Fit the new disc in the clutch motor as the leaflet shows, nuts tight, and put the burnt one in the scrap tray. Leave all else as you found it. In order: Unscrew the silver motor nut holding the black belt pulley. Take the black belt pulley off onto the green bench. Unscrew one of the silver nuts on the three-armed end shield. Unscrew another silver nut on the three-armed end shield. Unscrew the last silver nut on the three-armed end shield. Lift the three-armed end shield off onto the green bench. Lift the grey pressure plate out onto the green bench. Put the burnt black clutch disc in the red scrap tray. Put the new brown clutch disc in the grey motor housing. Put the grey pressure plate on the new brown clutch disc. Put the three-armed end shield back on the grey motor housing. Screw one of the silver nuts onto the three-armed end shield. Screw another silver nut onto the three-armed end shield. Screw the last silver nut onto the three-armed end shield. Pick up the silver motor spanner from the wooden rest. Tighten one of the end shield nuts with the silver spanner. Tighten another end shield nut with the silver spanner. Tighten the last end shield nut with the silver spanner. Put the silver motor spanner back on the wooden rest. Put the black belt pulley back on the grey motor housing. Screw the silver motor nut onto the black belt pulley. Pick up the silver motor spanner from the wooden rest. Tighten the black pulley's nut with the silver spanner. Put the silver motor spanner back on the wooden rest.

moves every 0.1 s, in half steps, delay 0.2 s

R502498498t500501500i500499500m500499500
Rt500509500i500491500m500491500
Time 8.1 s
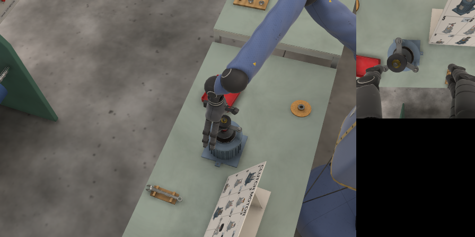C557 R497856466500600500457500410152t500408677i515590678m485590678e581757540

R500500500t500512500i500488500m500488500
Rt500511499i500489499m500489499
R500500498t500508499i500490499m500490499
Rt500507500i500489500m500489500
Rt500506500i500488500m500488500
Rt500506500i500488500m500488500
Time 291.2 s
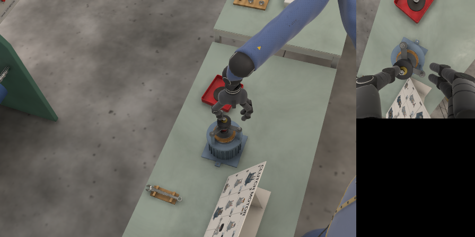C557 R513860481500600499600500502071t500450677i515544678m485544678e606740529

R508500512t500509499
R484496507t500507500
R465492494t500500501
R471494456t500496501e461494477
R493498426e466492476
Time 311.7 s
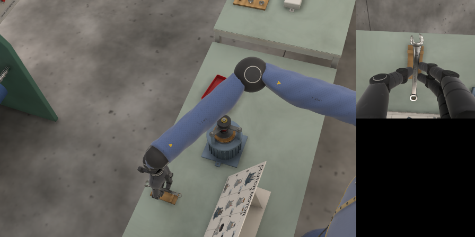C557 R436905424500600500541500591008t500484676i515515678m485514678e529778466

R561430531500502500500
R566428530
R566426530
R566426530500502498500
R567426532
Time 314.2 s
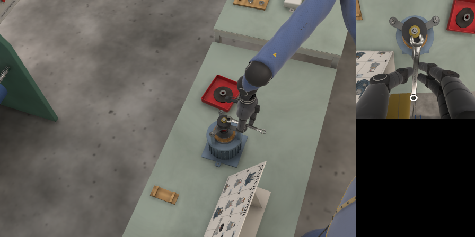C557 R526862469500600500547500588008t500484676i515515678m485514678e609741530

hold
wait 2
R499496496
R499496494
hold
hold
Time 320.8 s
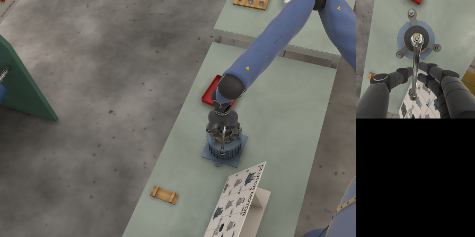C557 R503862459500600500599500488008t500484676i515515678m485514678e587743519

R496498497500504500500
R492498499500508500500
R488496500500516500500
R484496501500524500500
R479498502502526500500
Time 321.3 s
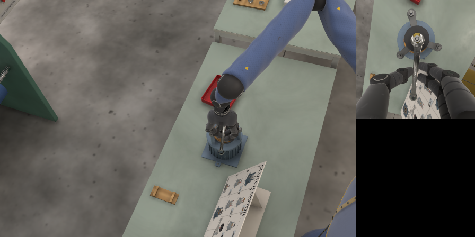C557 R501862459500600500599500484008t500484676i515515678m485514678e586744519

R479498502502524500500
R486496501500520500500
R492496501500514502500e498502500
R494498501
hold
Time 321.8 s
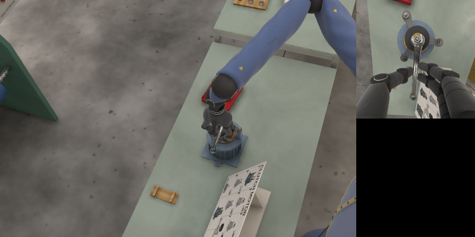C557 R497862460501600500593499463008t500484676i515515678m485515678e584746519

hold
R498496498
R498496498500502500500
R496496499500504500500
R494498501500508500500
R489498502502514500500
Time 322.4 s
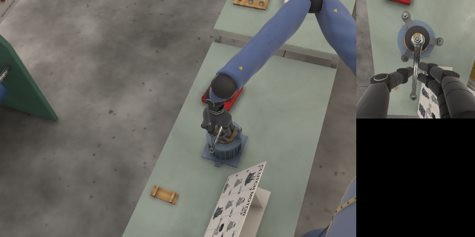C557 R497862461500600500592500461008t500484676i515515678m485515678e584745519

R487498504502520500500
R485496505500522500500
R484496507500522500500
R489496506502518502500e497498495
R491498503502512502500e501488492
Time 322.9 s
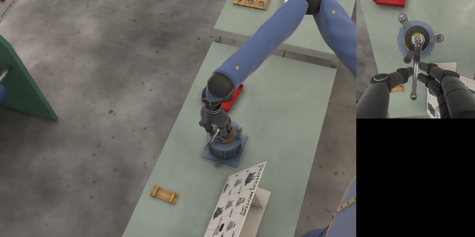C557 R494862462501600500585499447008t500484676i515516678m485515678e582747518

Re501492494
R498496500500502500500
hold
hold
R501498496500496500500
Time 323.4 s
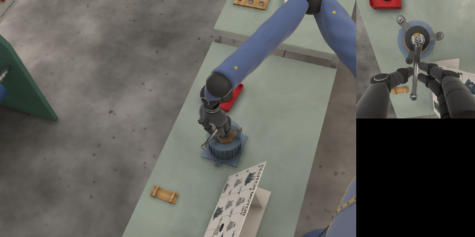C557 R493862463500600500580500440008t500485676i515516678m485515678e582745517

R505498493500492500500
R507496493500492500500
R507496493502492500500
hold
R501498494500498500500
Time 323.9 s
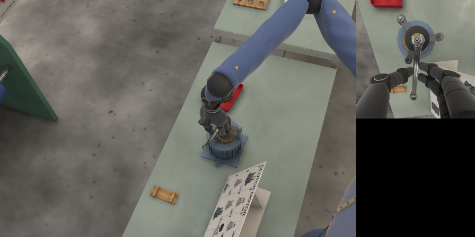C557 R494862462500600500583500444008t500484676i515515678m485515678e583745517

hold
hold
R501496494
R499496492
R497496485
R494498479
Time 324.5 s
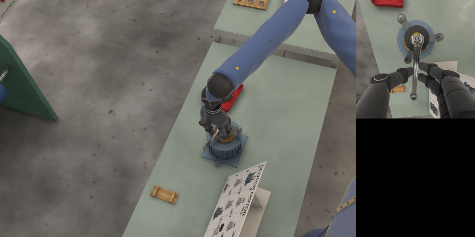C557 R494862462500600500584500445008t500484676i515515678m485515678e582745517

R494498477
R494496477
R495486483
R494476487500496502500
R481468482500484502500
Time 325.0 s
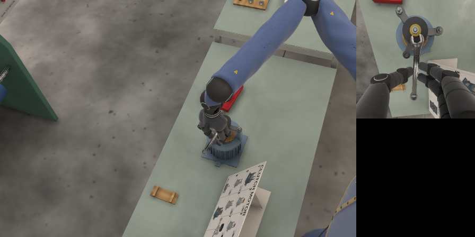C557 R493862457500600500584500445008t500484676i515515678m485515678e579745515

R464470475500468500500e472478463
R442492463500450498500e449484444
R425518454500438500500e434502437
R421542453500434500500e428518438
R427554456500436502500e429524441
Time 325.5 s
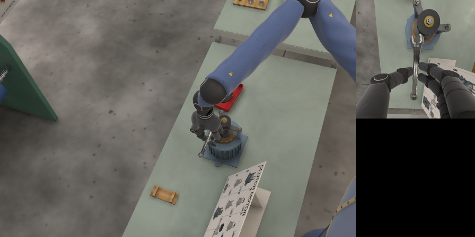C557 R484857452500600500594500466008t500484676i515515678m485515678e574740506

R432562459500438502500
R436566460499442504500
R438568462501446504500
R438568462501446504500
R438570461500446502500
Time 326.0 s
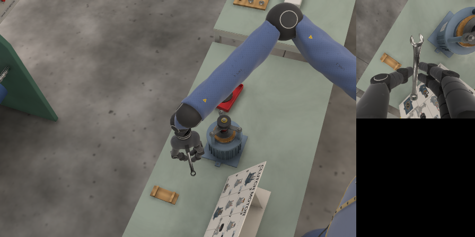C557 R464872440501600499597499524008t500484676i515515678m485515678e555746489

R440570463500446502500
R440570463500446502500
R440568463499446504500e446560440
R441566465499448504500e449584458
R447560468501454504500e454598474
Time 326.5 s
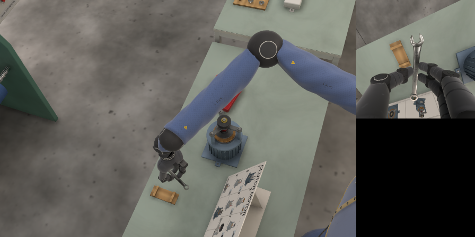C557 R447892431502600500572499569008t500484676i515515678m485515678e539757471

R461546477502466502500e467582482
R477528484500478502500
R489512492500490502500
hold
hold
